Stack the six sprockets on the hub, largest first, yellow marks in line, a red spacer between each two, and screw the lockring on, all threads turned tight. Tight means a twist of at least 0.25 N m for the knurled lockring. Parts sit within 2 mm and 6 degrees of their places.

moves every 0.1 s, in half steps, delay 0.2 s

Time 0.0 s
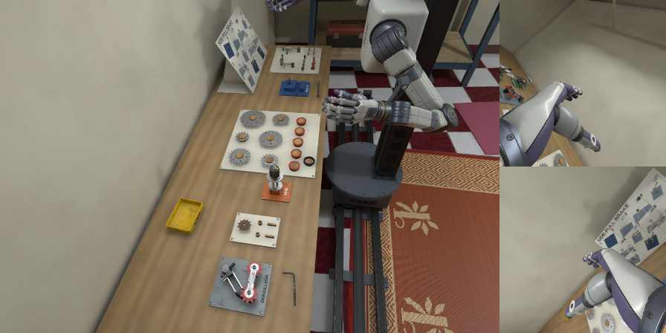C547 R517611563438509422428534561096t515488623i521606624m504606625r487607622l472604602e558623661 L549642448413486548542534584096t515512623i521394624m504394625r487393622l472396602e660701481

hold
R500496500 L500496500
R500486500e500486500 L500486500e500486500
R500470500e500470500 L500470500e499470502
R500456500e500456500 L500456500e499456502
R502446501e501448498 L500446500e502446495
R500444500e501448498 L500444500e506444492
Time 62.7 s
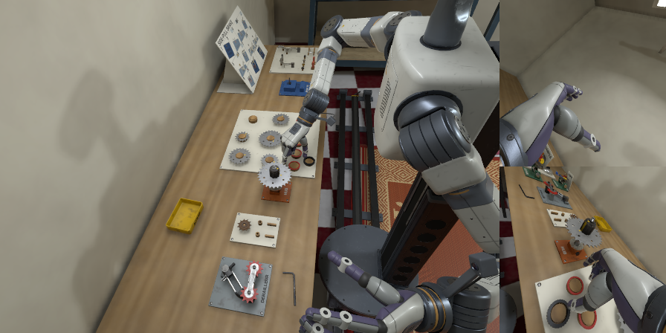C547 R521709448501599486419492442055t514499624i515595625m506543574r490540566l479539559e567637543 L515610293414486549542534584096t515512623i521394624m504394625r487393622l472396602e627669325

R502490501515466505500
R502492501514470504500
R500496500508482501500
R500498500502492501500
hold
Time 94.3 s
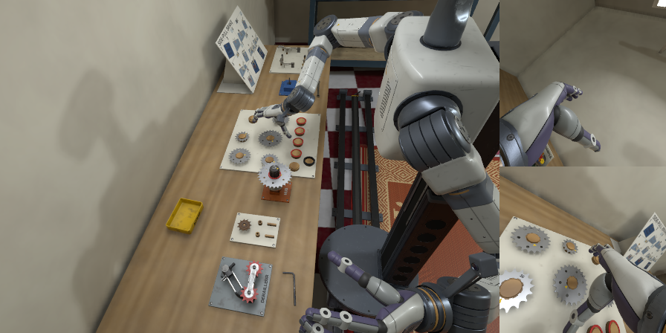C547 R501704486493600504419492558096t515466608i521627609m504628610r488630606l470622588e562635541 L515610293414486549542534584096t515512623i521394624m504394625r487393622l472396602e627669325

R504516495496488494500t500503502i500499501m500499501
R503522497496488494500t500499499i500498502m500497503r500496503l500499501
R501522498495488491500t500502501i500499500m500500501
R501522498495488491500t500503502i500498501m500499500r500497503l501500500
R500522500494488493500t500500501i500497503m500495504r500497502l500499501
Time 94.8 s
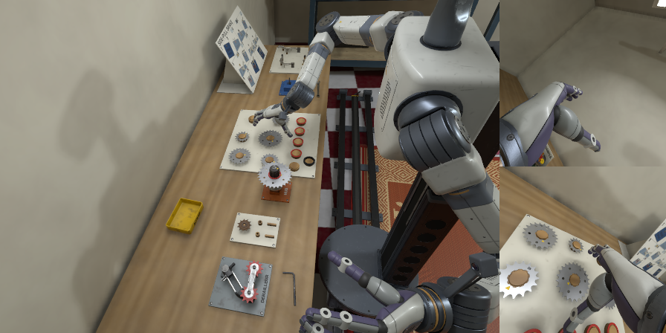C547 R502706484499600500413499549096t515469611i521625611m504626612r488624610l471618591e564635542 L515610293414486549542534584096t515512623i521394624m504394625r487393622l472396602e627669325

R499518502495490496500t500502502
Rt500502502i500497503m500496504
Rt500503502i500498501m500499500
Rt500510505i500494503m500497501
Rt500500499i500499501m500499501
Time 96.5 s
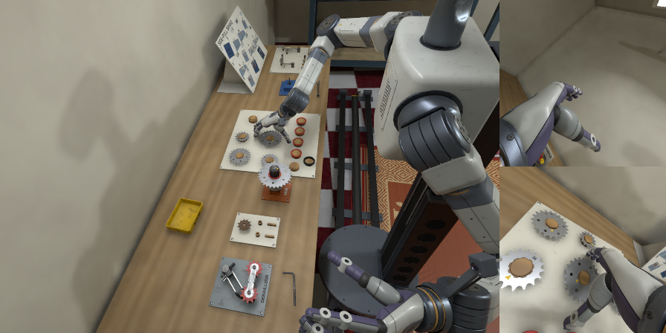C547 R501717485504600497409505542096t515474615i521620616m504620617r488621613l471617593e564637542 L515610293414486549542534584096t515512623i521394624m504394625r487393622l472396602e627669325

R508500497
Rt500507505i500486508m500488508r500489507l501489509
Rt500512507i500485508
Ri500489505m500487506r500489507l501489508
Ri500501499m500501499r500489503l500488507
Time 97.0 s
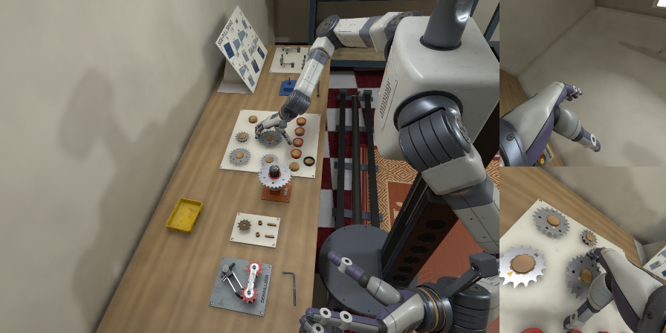C547 R502718484503600497409504542096t515478618i521614620m504614621r488615617l472611598e564637542 L515610293414486549542534584096t515512623i521394624m504394625r487393622l472396602e627669325

Rt500513503r500489502
R506502496m500503498r500502499l500491504
Rt500506501l501491503
Rl500497501
Rt501500500r501501500l500497501
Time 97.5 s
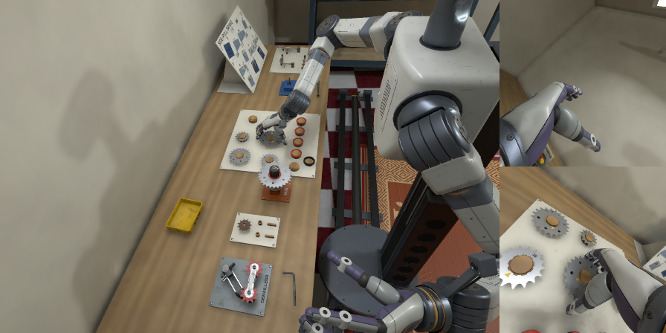C547 R502718485503600497410504542096t515495624i521614620m504613622r487607620l472595607e564637542 L515610293414486549542534584096t515512623i521394624m504394625r487393622l472396602e627669325

Rt500506500
Rt500503500i500496501m500499500l500513494
Rt500506501i499494502m500497500r500499500l500515493
Rt500507502i499493503m500496501r500498501
Rt500506501m500497501
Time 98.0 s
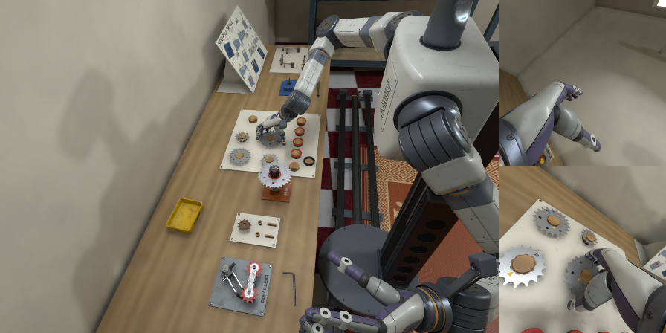C547 R502718484504600497409505542096t515500624i522614620m504614621r488612619l472593607e564638541 L515610293414486549542534584096t515512623i521394624m504394625r487393622l472396602e627669325

Rt500504500r500499500
Rr500498500
Rr500499500
Ri499494502m500497501r501500500
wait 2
R502500501t500507501i499493503r500499500
R499500502t500508501
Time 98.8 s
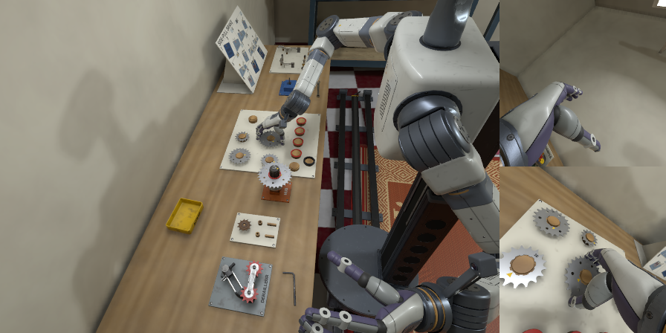C547 R502718484504600497409505542093t515504625i521612621m504612622r488610619l472605602e564638541 L515610293414486549542534584096t515512623i521394624m504394625r487393622l472396602e627669325

Rt500510500i499491503m500496501l500499501
hold
hold
hold
Ri499493503
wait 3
R497500501
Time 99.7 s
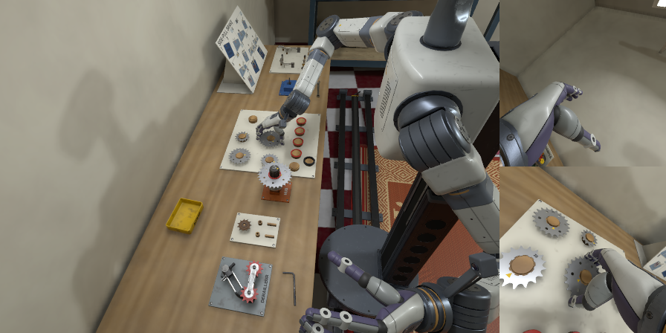C547 R502718485504600497409505542092t515504625i521612621m504611623r487610619l472604603e564637541 L515610293414486549542534584096t515512623i521394624m504394625r487393622l472396602e627669325

hold
R497498501
R500496500
R500494500
hold
hold
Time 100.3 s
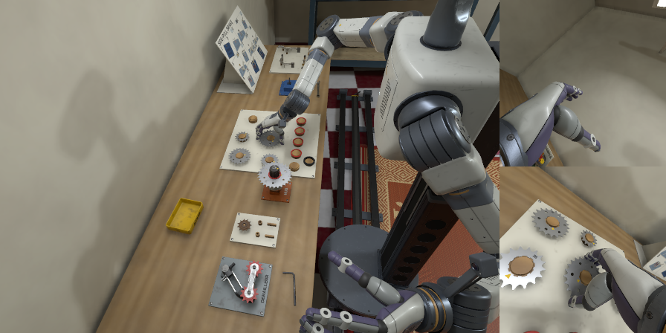C547 R501718485504600497409505542092t515504625i521611622m504611623r487610619l472604603e564637542 L515610293414486549542534584096t515512623i521394624m504394625r487393622l472396602e627669325

hold
hold
Ri500494502
hold
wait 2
R497498501
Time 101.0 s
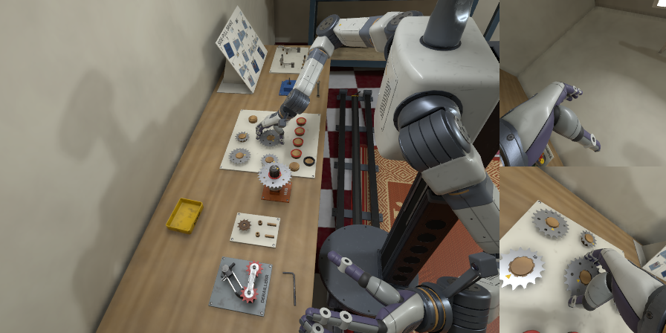C547 R501717485504600497409505542092t515504625i522611621m503611623r487610619l472604603e564637542 L515610293414486549542534584096t515512623i521394624m504394625r487393622l472396602e627669325

R497496501
R497494501
R500492500
R500492500m501498500
R500492500
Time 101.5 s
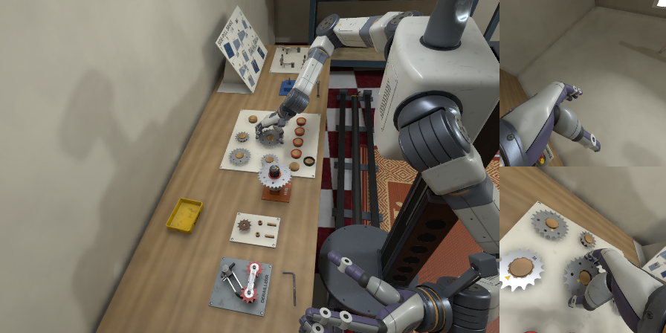C547 R501716485504600497409505542092t515504625i522611621m503611623r487610619l472604603e564637542 L515610293414486549542534584096t515512623i521394624m504394625r487393622l472396602e627669325

hold
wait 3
Ri499495502
hold
Rt501514500i498491503m500494502r500499501l500499501
Rt501522498i499483505m500486503l500491505
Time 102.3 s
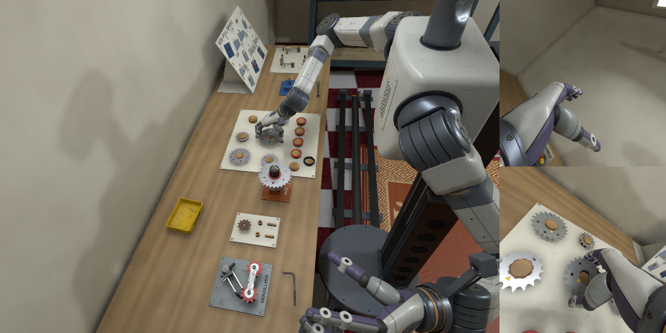C547 R501715485504600497409505542092t515504625i522612621m504611622r487610619l472604603e564636542 L515610293414486549542534584096t515512623i521394624m504394625r487393622l472396602e627669325

hold
hold
R500494500m501491501l500501499
R500486500500498500500
R500478500500494500500i499487503r500499500l501500500
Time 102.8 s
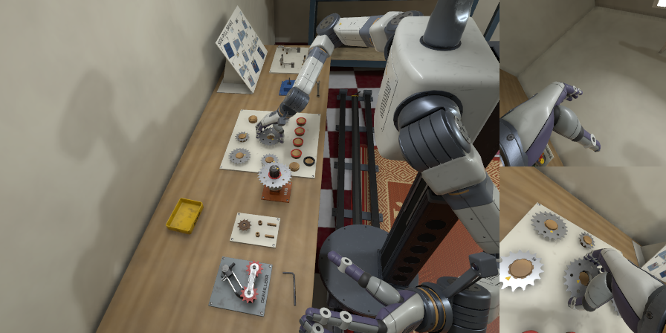C547 R501715485504600497409505542089t516503624i522608623m503606624r487609620l472596607e564636542 L515610293414486549542534584096t515512623i521394624m504394625r487393622l472396602e627669325

R501472498500488500500l500498501
R501462492500478500500l500508496
R500454480497468501500r500501500l500501500
R502454466497462501500i498487504l500506497e502468510
R504460451496460500500l500501500e494474504
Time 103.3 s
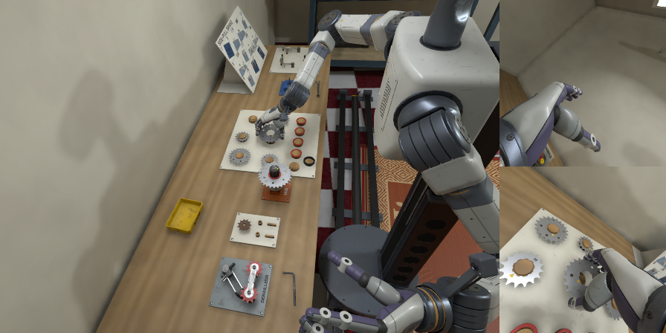C547 R501708484504600497405505532088t515504624i522609622m503606624r487608620l472601604e566632545 L515610293414486549542534584096t515512623i521394624m504394625r487393622l472396602e627669325

R504466443496460500500r500499500l500501500e488480501
R505468441497460503500i498486504m502493501l500501499e484482497
R505466441497460503500t499516499i500497501m502490502l501500500e481484494
R506464439497460501500r500501500l500498501e477484492
R506468439496460500500t500507499i500495500m500493501e475482491
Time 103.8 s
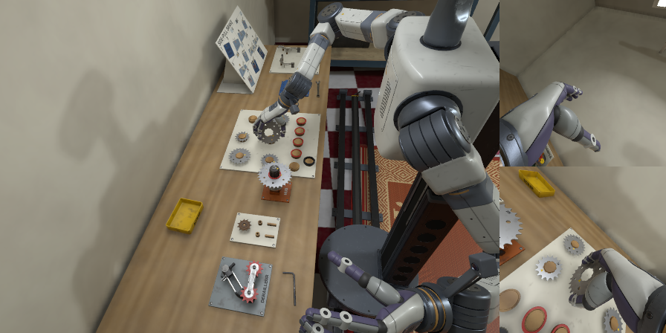C547 R502699471504600496400504497077t516510624i521597626m503607623r487608620l472601604e563626545 L515610293414486549542534584096t515512623i521394624m504394625r487393622l472396602e627669325

R505468441495460502500i500492500m499494501l499500500
R503474451497466501500t500486501i500502499m499498500l500504498
R502486472i500495499m500489500r500489501l500496502
R501496492t500492501i500502500m500500499r500481501l501490505
R501500503498500499500t500504500i500499500m500501500r500484501
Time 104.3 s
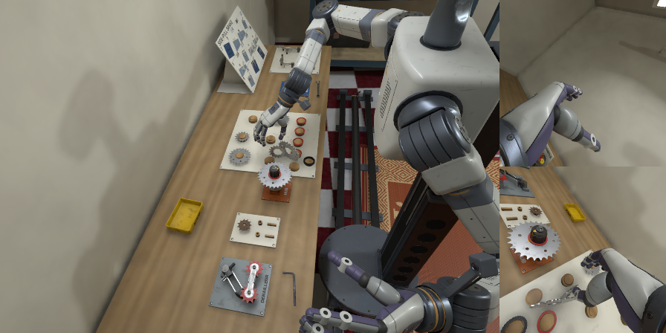C547 R503691457505600495406502466062t515517624i521593626m504594625r487609620l472602603e557622542 L515610293414486549542534584096t515512623i521394624m504394625r487393622l472396602e627669325

Rt500511499i500498500m500502500l500495502
Rt500511499i500496500
Rt500492500i500502499r500499500l500499500
Ri500498499m500495500r500495500l500496500
Rl500497500
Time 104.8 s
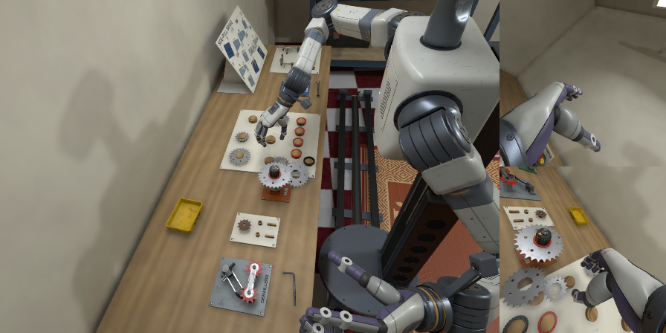C547 R503691457505600494406503465053t515522624i521589626m504591625r488590622l473590609e558622542 L515610293414486549542534584096t515512623i521394624m504394625r487393622l472396602e627669325

Ri500495500m500496500r500496500
Rt500498500i500500501m500495499r500498500l499503499
Rt500492501i499506501m500480492r500489499l499499499
Rt500488501i496515500m501465476r501465482l502478495
Rt500482499i495515499m502466460r502460462l506458474
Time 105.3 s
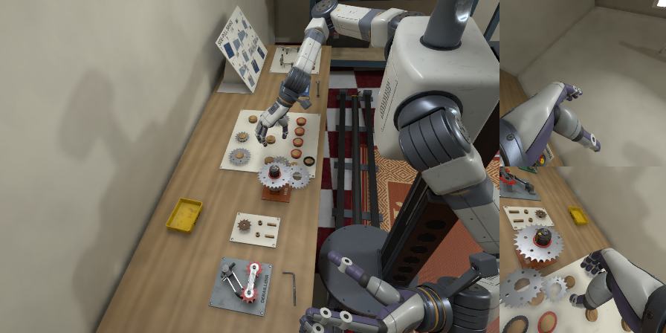C547 R503691457505600494406503465061t515510624i521586625m504585625r488585622l474583611e558622542 L515610293414486549542534584096t515512623i521394624m504394625r487393622l472396602e627669325

Rt500486498i496508498m502480461r502472452l504464456
Ri498504498r501490466l502484459
Rt500497499r501499485
Rm500499497r500500495l500501491
Rt500502500i500503499l501501495
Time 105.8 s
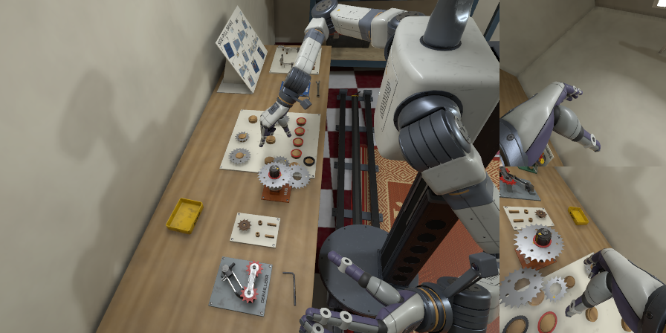C547 R503691457505600494406503465068t515489623i515600625m506544576r490540569l478538566e558622542 L515610293414486549542534584096t515512623i521394624m504394625r487393622l472396602e627669325

R504502502502494501500m500500499l501500498
R508506501503488503500t500504501i500501500l500501499
R510508502505484504500
R510508502505482504500t500504501i500498500
R509508504505482504500t500506501i500497501r500500499
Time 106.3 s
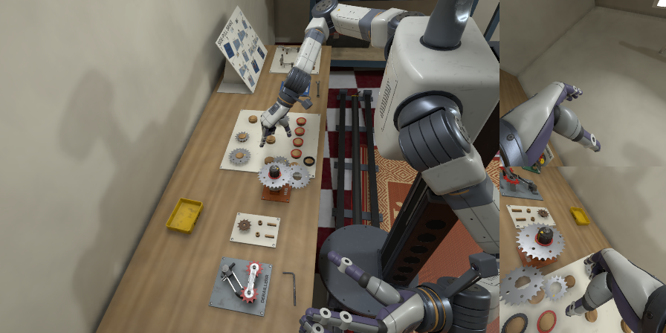C547 R504692457504600496408502460066t515492624i515601625m506544574r490540566l479539560e559622543 L515610293414486549542534584096t515512623i521394624m504394625r487393622l472396602e627669325

R511510505505482504500t500503500i500499500
R511508505504482506500t500502500i500498500
R511508505504484506500t500505501i500493501m500500498r500501499l501500498
R510508502503484503500t500504500i500501499m499500500r500500501l501500500
R510510502503482503500t500503500i500501498m500500501r500500501
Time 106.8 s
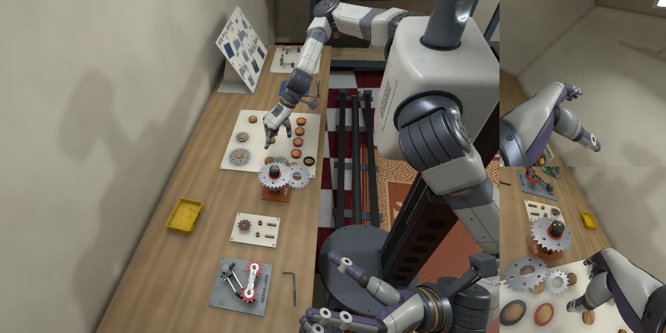C547 R506694458500600500415500447057t515497625i515594627m506544574r490540566l478539560e561622544 L515610293414486549542534584096t515512623i521394624m504394625r487393622l472396602e627669325

R509508504505482504500t500502499i500500497m500500501
R511510505505484504500t499500500i500504499
R512508503505484504500t500509500i500499500m500500498r500500498l500500499
R510508502505482504500t500503499i500497499m501500500r500500499l500499500
R510510502505482504500t500503496i500492493m500500501r500500501
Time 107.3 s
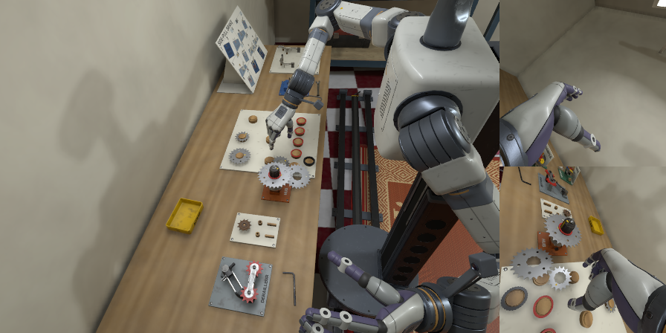C547 R509696459496600503424499435052t515502625i515595626m506544574r490540566l479539560e563621545 L515610293414486549542534584096t515512623i521394624m504394625r487393622l472396602e627669325

R507510503505482504500t500502495i499497496m500500501r500500501
R507510503505484504500t500506496i500498502m500500499r500500499l500500499
R508510501503484503500t500501496i500499498m499500500r500501500l500501500e497488501
R506510501503482503500t500503491i500496492m500500501
R504510500504482506500i500495488m500500501r500500501
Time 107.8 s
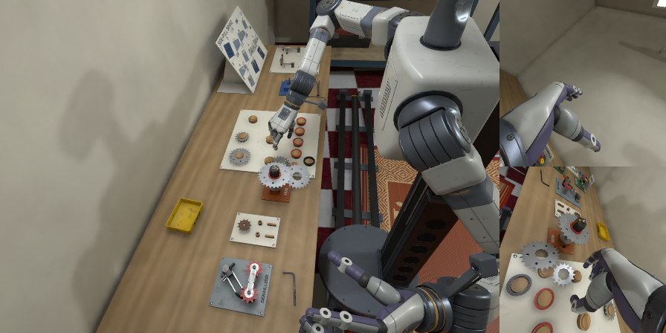C547 R511699460492599506435499424040t515510620i515587624m506544574r490540565l479539559e563620546 L515610293414486549542534584096t515512623i521394624m504394625r487393622l472396602e627669325

R506512501505482504500t500504492
R506516501505482504500t501505494i501496492
R504518500505480504500t501505496i501496495
R503522497506478507500t501504498i501496497
R501522498506478507500t500504499i500496499
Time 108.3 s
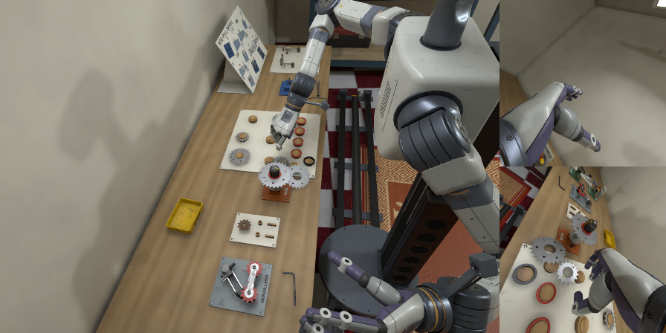C547 R512702460487599508448500415030t516516608i516579609m506543575r490540566l478539560e561618545 L515610293414486549542534584096t515512623i521394624m504394625r487393622l472396602e627669325

R499524497506478505500t500502500i500498500m500500499r500500499
R497524497505480504500i500498500
R495524496505480504500t500503500i500495500
R496524494504478506500
R496524494506478507500t501506500i501495501
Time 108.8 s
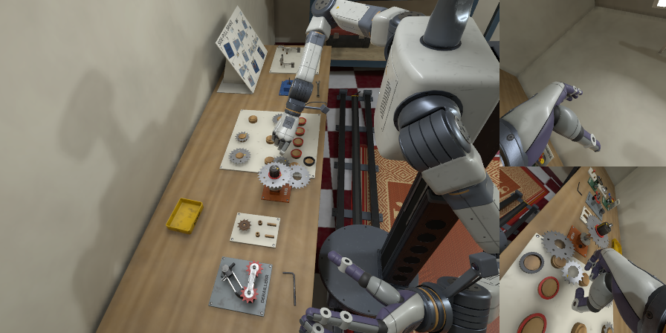C547 R512708460480598509464502407024t516520607i516574607m506544574r490540566l478539560e557618542 L515610293414486549542534584096t515512623i521394624m504394625r487393622l472396602e627669325

R496524494506480505500t501507500i500495501
R495522496505482504500t501502500i501496500
R497514497503486503500t500501500m500500501
Rt500501500
Rt500499500i500499500
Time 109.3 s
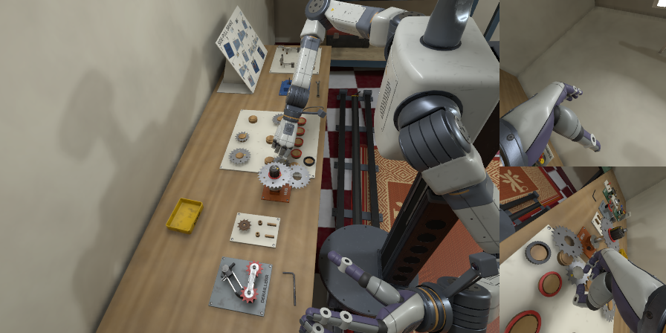C547 R511713458474596510481505402013t517527607i518566608m506543574r490540566l478539560e551617539 L515610293414486549542534584096t515512623i521394624m504394625r487393622l472396602e627669325

Rt500501499i500496499m500500499l501500499
R500500500t500500499i500499500m500500499l501500500
Rt500503499i500498499m500500499l500500499
Rt500501500i499501500m500500501r500500501l500499500
Rt500501501
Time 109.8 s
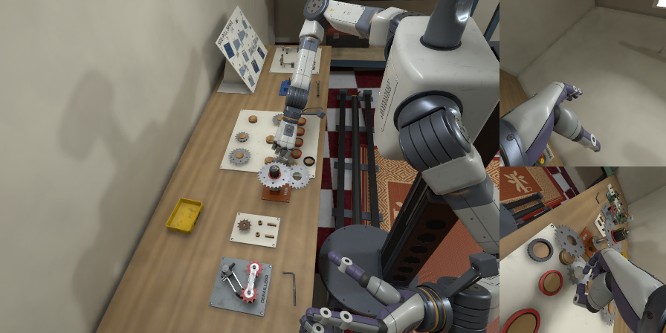C547 R511714458473596510483505402010t517529606i518563607m506543574r490540566l479539559e551617539 L515610293414486549542534584096t515512623i521394624m504394625r487393622l472396602e627669325

Rl500500501
Ri500501500
hold
R497506501
R495516502501500498500
R492524503502500496500
R490522502
R493518501501500498500
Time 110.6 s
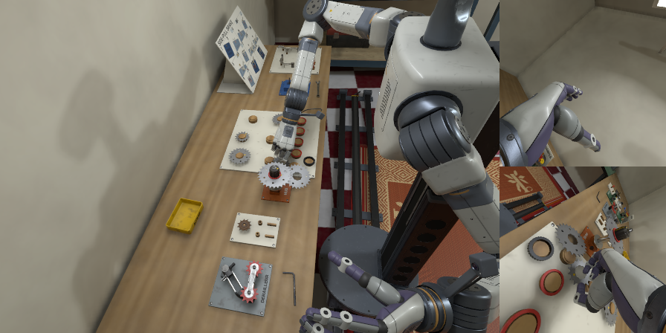C547 R510716459474596510483506402010t517529607i518565607m506543575r490540566l478539560e549617537 L515610293414486549542534584096t515512623i521394624m504394625r487393622l472396602e627669325

R495512502
R497510503
R497510501
R500508500
R500504500
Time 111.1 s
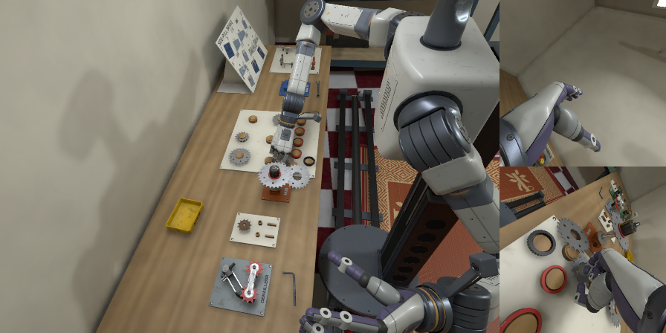C547 R508720459475596511483507402010t517529607i518565607m506543575r490540566l478539560e548619536 L515610293414486549542534584096t515512623i521394624m504394625r487393622l472396602e627669325

hold
Rt500503500i500497501
Rt500505500i500496501
Ri500495500
Ri501494500
Rt500497499i500499499
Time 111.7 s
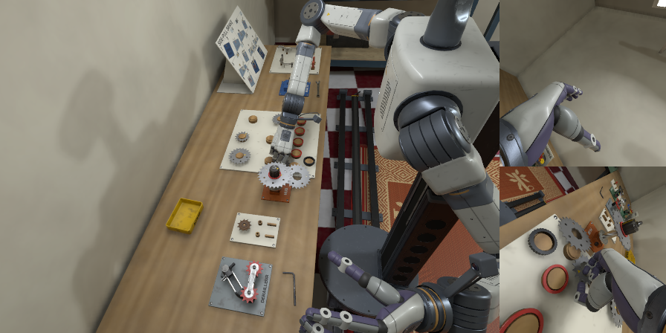C547 R508720459475596511483506402005t517533607i518562608m506543575r490540566l478539560e548619536 L515610293414486549542534584096t515512623i521394624m504394625r487393622l472396602e627669325

Rt501500498i501497498m500500499r500500499l500500499
Rt501503498m500500497r500500497l501500497
Ri501496499
Rm500500497r500500497l501500497
Rt500504498m500500497r500500497
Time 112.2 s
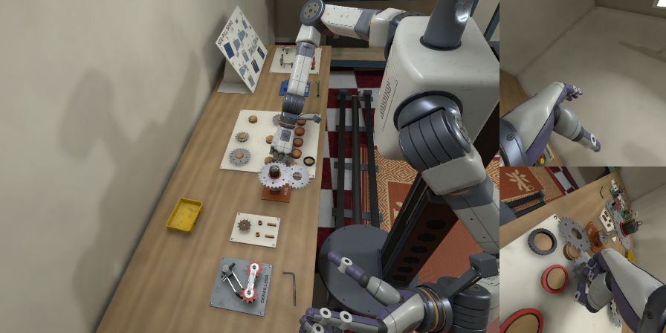C547 R508720459475596511483506402005t518532606i519560607m506543572r490540564l479539558e548619536 L515610293414486549542534584096t515512623i521394624m504394625r487393622l472396602e627669325

Rm500500497l500501498
Ri500496498r500501498
R500500500
R499496502
R500492504
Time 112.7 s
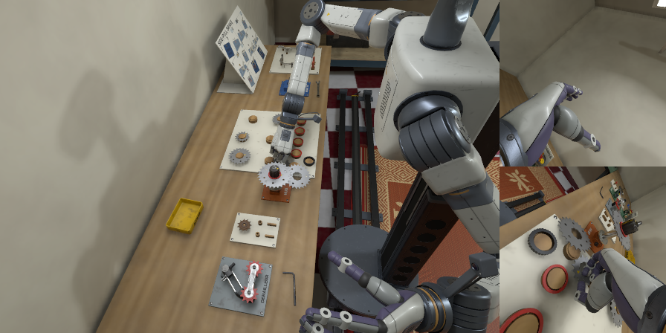C547 R508720459475596511483506402004t518532607i518559608m506543568r490541561l479540555e548619536 L515610293414486549542534584096t515512623i521394624m504394625r487393622l472396602e627669325

R499488506
R500484509
R499478508
R497474507
R498470505
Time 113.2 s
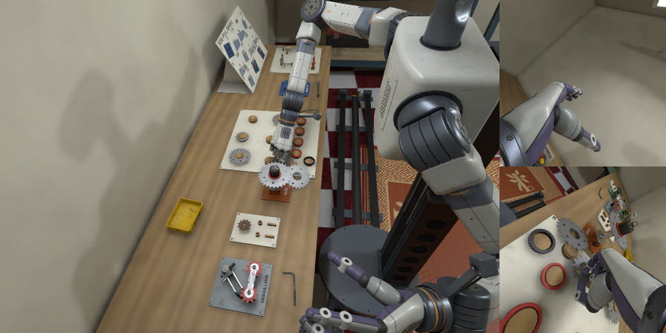C547 R508717461475596511483506402004t518532606i518560608m506543568r490541561l479540555e548615537 L515610293414486549542534584096t515512623i521394624m504394625r487393622l472396602e627669325

R498472504
hold
hold
hold
R500500500
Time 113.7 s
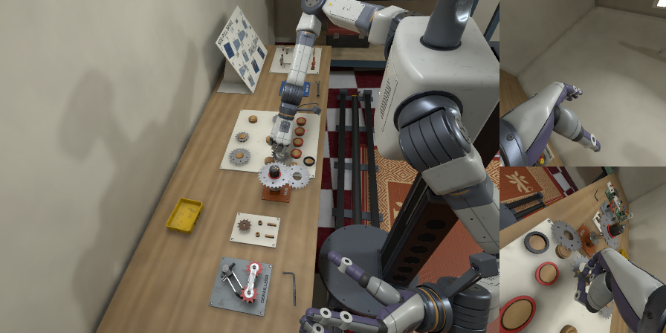C547 R508712462475596511483506402004t518532606i518560608m506543568r490541561l479540555e548610537 L515610293414486549542534584096t515512623i521394624m504394625r487393622l472396602e627669325

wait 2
R492500499501504487500
R483502499502506477500e430430431
R471500502504508476500e431428425
R474500504504508482500e458458448
R484500502503506484500e480488476
R488502501500506485500e496516498
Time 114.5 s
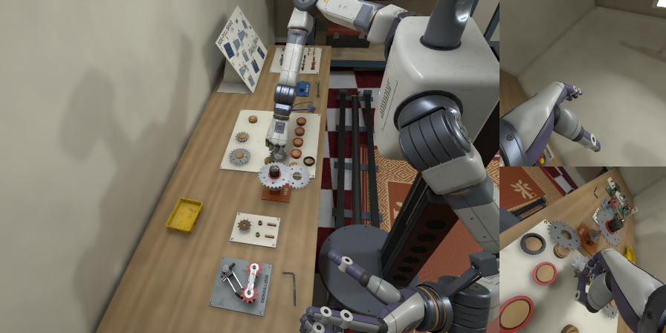C547 R505712462489598513480511403004t518532606i518560608m506543568r490541561l479540555e537598525 L515610293414486549542534584096t515512623i521394624m504394625r487393622l472396602e627669325

R488500501500506485500e509536515
R483504503502504486500e511540518
R477508503501504487500e506542511
R477512503e505540509
R480514504e506534507
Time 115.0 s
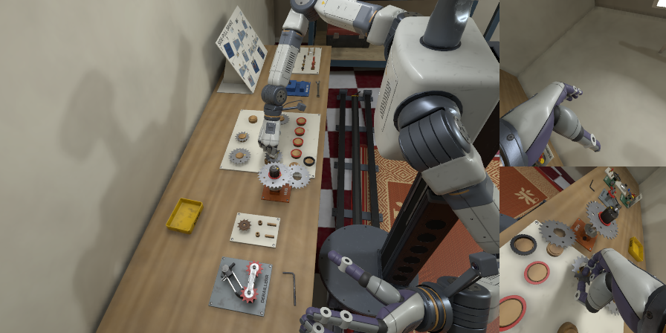C547 R501713463502599515478515404004t518532606i518560608m506543568r490541561l479540555e537606527 L515610293414486549542534584096t515512623i521394624m504394625r487393622l472396602e627669325

R488512503500500500500
hold
R498500499
hold
hold
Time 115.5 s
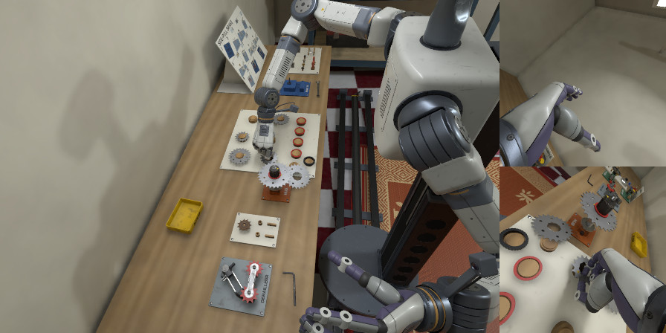C547 R498715463504599515477515404004t518532606i518560608m506543568r490541561l479540555e538610527 L515610293414486549542534584096t515512623i521394624m504394625r487393622l472396602e627669325

hold
hold
R500504500
R500510500e505516504
R500512500e505520504
R500508500e506522505
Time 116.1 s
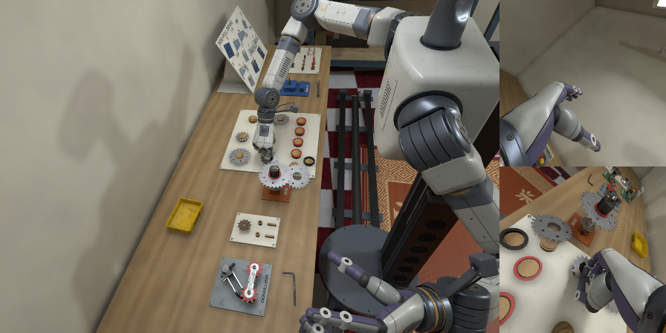C547 R498716463504599515477515404004t518532606i518560608m506543568r490541561l479540555e538612528 L515610293414486549542534584096t515512623i521394624m504394625r487393622l472396602e627669325

R500504500e506518505
R500504500e506518505
Re505510504
Rt500502499i501497499
R500502500501500498500t500501500i500499500
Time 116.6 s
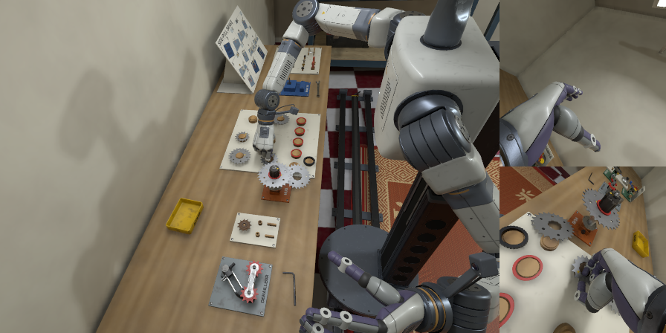C547 R498717463504599515477515404004t518532607i518560607m506543568r490541561l479540555e540616529 L515610293414486549542534584096t515512623i521394624m504394625r487393622l472396602e627669325

Rt500499500i500501500
Rt500497500i499504500
Rt500495499i499505500
Rt500497500
hold
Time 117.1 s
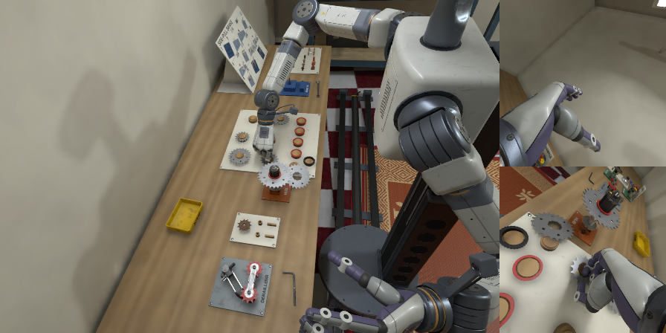C547 R498717463505599515477516404008t518529606i518562607m506543568r490541561l479540555e540616529 L515610293414486549542534584096t515512623i521394624m504394625r487393622l472396602e627669325

Ri499503501
Ri499503502
Ri499503502
Ri499503502
hold
Ri499504502
hold
R500498500
R500492500
R501484498497502501500t500498500i499506501m500500502r500500502l500500502e510494511
R502478496494506504500i500503500m500500504e515494516
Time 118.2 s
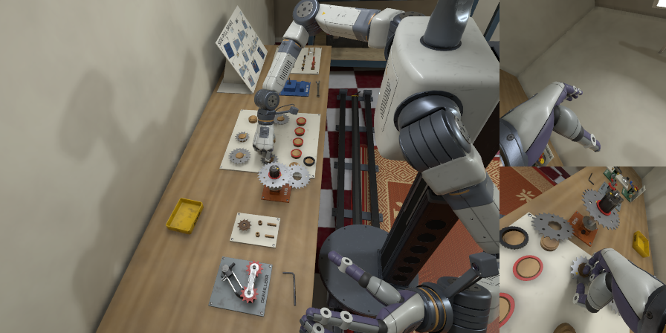C547 R498717463505599515477515404012t518528607i517566608m506543568r490541561l479540555e540615529 L515610293414486549542534584096t515512623i521394624m504394625r487393622l472396602e627669325

R504476495491508505500t499496500i500502499m500500504r500500503
R505476494489510504500m500500503l500500502
R505476494488510503500t499496500i499502499m500500502r500500502
R505476494489510504500r500500502
R505478494489510504500t500496500i500504500l500499501
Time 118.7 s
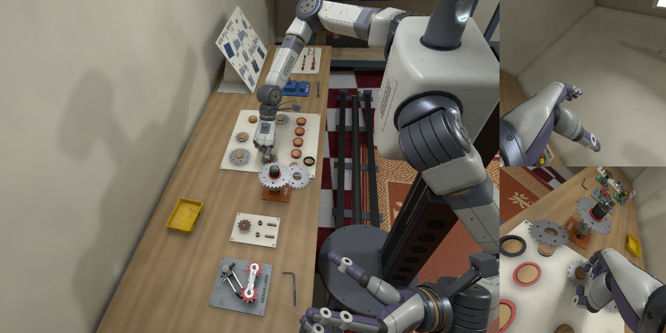C547 R499712462503600508471509405018t517524607i517570608m506543573r490541564l478540558e544614534 L515610293414486549542534584096t515512623i521394624m504394625r487393622l472396602e627669325

R505480494490510502500
R502484495492508503500i500502500
R502490496l501500501
hold
hold
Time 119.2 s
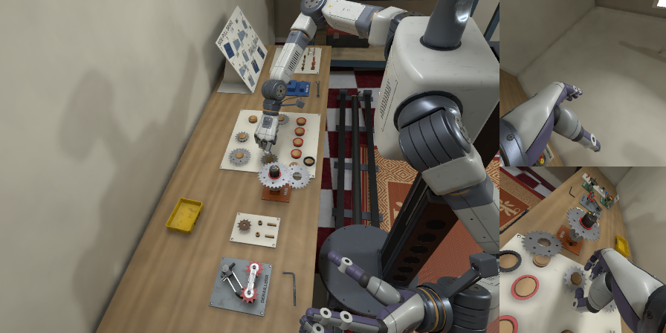C547 R500706460500600500463500407025t517519607i517574608m506543574r490541566l478539559e548612536 L515610293414486549542534584096t515512623i521394624m504394625r487393622l472396602e627669325

hold
hold
R512502499504508502500e494484495
R525502494505516502500e494476499
R536500488505520504500e509496509 Le500498500
R542498486506524505500
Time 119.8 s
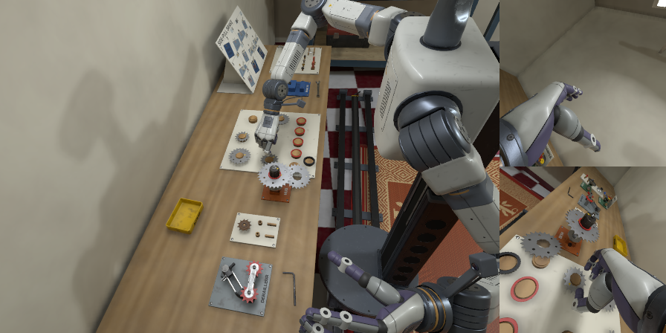C547 R500707460499600501462501408025t517519607i517574608m506543574r490541566l479539560e547611536 L515610293414486549542534584096t515512623i521394624m504394625r487393622l472396602e627669325

R543498487507528508500
R543498487511532509500
R544500485511534509500i500499500
R546504477511536509500t500501500
R544508470510534511500
